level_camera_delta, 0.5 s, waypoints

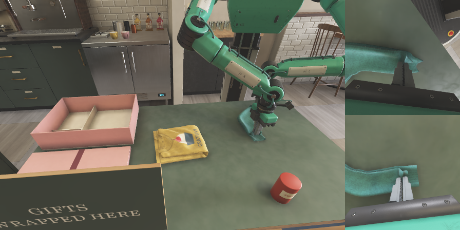R 370 517 546, 0 100 0, 12 0 -99, 4. L 451 517 745, 0 100 1, 75 0 66, 2. Base. Camera 541, -1 61 79, 100 2 0

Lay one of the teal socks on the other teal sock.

R500504497501501501515 L503503501499501499510 B500500500
